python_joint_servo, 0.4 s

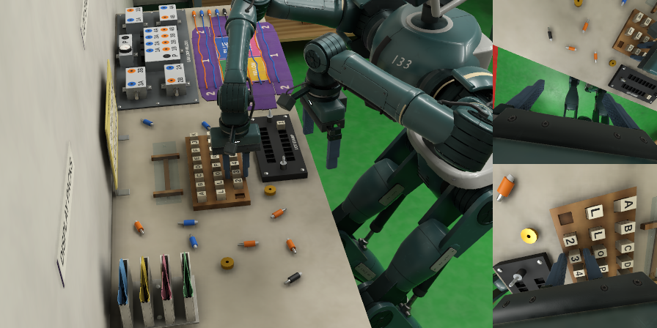R joints 106 13 -115 87 -73 71 -12, 472 -28 34, 0 0 -100, 98 -18 0, 32. L joints 129 49 -101 115 -59 97 -115, 360 188 239, 0 0 -100, 0 -100 0, 110. Torso joints 289. Base. Camera 830 1209 1083, -23 -75 -62, -95 31 -2
right.servo_j([1.842, 0.232, -2.004, 1.523, -1.271, 1.233, -0.212])
right.gripper.move(0.032)
left.servo_j([2.258, 0.854, -1.755, 2.002, -1.024, 1.696, -2.000])
left.gripper.move(0.110)
torso.move(0.289)
base.move(0.000, 0.000, 0.000)

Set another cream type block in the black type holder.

right.gripper.move(0.002)
